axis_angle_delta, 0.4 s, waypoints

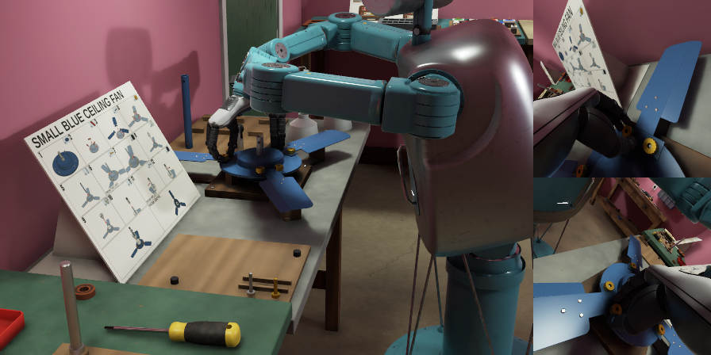R 502 -87 78, 0 1 -100, -19 98 0, 20, tips 15 29 124, 23 64 125, 6 64 125. L 608 13 78, 0 0 -100, -51 -86 0, 19, tips 15 -29 124, 23 -64 125, 6 -63 124. Base. Camera 146 1512 616, 22 -91 -36, -97 -23 -2

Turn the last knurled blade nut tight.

right position: 0.0 0.0 -0.1; rotation: -0.12 -0.13 -0.98 0.8; gripper: 1.1; thumb: 0.0 0.5 0.0; index: 0.0 -0.4 0.0; middle: 0.0 -0.5 0.0
left position: 0.0 0.0 0.0; rotation: 0.01 0.01 -1.00 1.1; gripper: 1.2; thumb: 0.0 -0.5 0.0; index: 0.0 0.3 0.1; middle: 0.0 0.3 0.1
base: 0.0 0.0 0.0
